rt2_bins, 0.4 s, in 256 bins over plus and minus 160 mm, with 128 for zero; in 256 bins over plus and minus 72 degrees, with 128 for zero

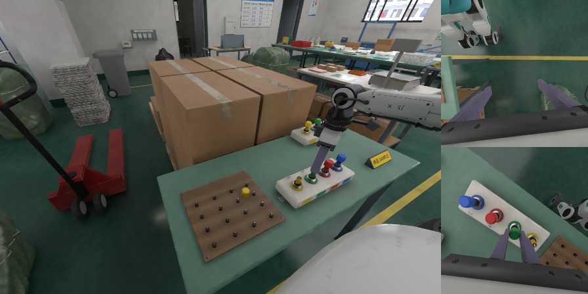R 316 -598 104, 0 0 -100, -30 95 0, 28. L 417 342 280, 0 0 -100, 0 100 0, 128. Base. Camera 142 -50 527, 66 -46 -59, -58 -82 0

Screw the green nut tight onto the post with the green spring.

0 128 128 128 128 128 186 169 128 128 128 128 128 128 0 128 128 128
